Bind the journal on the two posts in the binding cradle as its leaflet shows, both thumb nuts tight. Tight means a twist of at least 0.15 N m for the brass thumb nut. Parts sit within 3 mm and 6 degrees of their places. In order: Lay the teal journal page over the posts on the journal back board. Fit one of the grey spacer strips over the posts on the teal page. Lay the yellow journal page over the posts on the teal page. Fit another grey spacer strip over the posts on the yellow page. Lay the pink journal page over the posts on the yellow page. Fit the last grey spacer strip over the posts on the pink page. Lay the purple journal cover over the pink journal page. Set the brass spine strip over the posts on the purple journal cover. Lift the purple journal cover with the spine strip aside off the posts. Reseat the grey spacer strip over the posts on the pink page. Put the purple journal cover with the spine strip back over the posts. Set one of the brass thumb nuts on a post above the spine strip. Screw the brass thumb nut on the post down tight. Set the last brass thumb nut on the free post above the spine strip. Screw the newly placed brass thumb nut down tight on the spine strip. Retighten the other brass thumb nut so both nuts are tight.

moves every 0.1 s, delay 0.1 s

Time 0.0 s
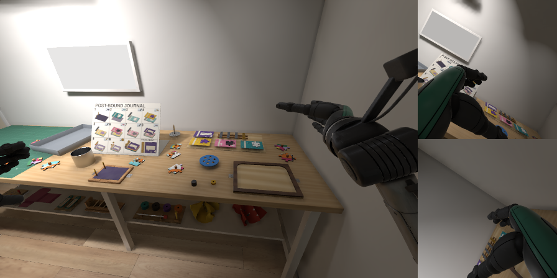C527 R553527345458501591590514542096t515488623i521606624m504606625r487607622l472604602e586591253 L410543308579514560550541424096t515512623i521394624m504394625r487393622l472396602e408594194 E508517

hold
R500503501e481514501 L500503500e505510507
R500511501e451535504 L500511501e513526517
R499521502e431548506 L500520502499500500500e517538524
R499525502e426546507 L500524503e517541524
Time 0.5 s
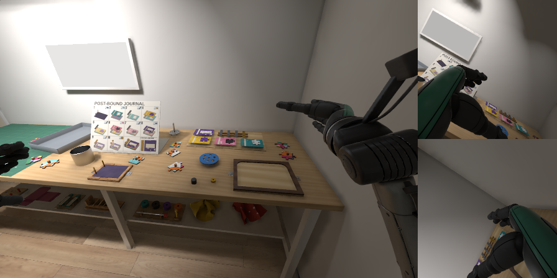C527 R549528348456501590589514543096t515488623i521606624m504606625r487607622l472604602e574595256 L407544309578514561551541425096t515512623i521394624m504394625r487393622l472396602e408596198 E508517

R500521501e429536508 L500521501e513538522
R501512498e433522508 L500514498e510531520
R500502496e441506504 L500504497501500500500e508520516
R500496497e463497500 Le505508510
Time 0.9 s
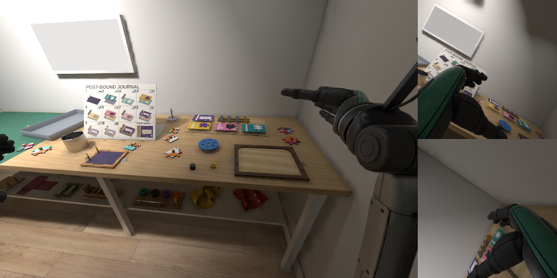C531 R554526342456502590589514543096t515488623i521606624m504606625r487607622l472604602e550601253 L412542303578514561551541424096t515512623i521394624m504394625r487393622l472396602e419602202 E508517

hold
hold
L500501500
hold
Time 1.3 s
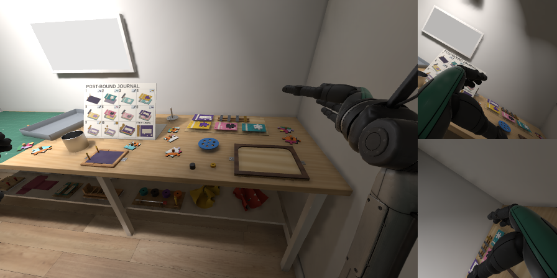C531 R554525341457501590589514543096t515488623i521606624m504606625r487607622l472604602e541599253 L412541303578514561551541425096t515512623i521394624m504394625r487393622l472396602e421603204 E508517

B503501503
R500500499501500500500 B508502508
B514503515
R499502503 B519505521
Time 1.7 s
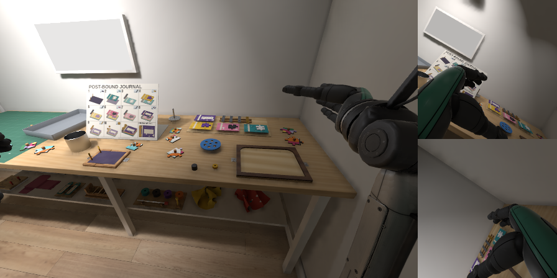C530 R553524342456500590589513543096t515488623i521606624m504606625r487607622l472604602e541600253 L411541303578514561552541425096t515512623i521394624m504394625r487393622l472396602e420604205 E508517

B525507527
B530508533
B535509538
B538510542
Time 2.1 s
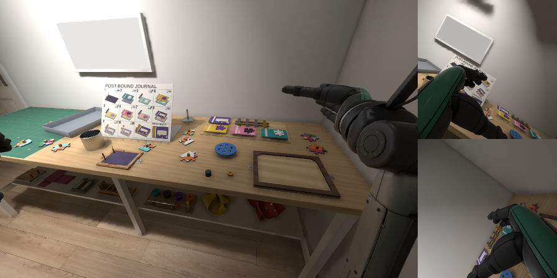C531 R551525341457500590589513543096t515488623i521606624m504606625r487607622l472604602e539600250 L409542303578514561551541425096t515512623i521394624m504394625r487393622l472396602e418604203 E508517

R500500501 B541511545
B543512547
B545513549
B545513550
